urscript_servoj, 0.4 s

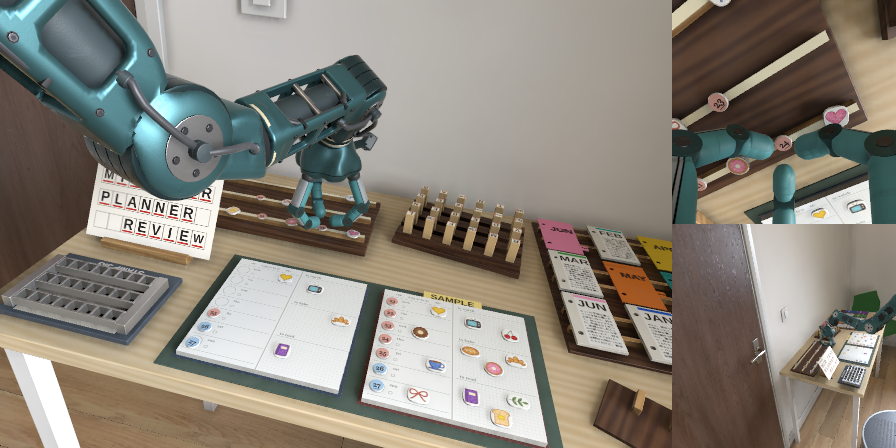R joints 27 30 66 34 -73 123, 556 -180 35, 0 1 -100, -89 -45 0, 21, tips 0 -19 137, 16 9 137, -16 9 137. Torso joints 676. Base. Camera -62 -282 410, 85 11 -51, 18 -98 8
servoj([0.4795, 0.5252, 1.1489, 0.5866, -1.2777, 2.1391])
rq_move(219)
set_thumb([0.000, -0.019, 0.137])
set_index([0.016, 0.009, 0.137])
set_middle([-0.016, 0.009, 0.137])
set_torso([0.676])
set_base([0.000, 0.000, 0.0000])

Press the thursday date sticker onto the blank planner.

servoj([0.4863, 0.5313, 1.0818, 0.6144, -1.2328, 2.0979])
set_thumb([0.000, -0.018, 0.137])
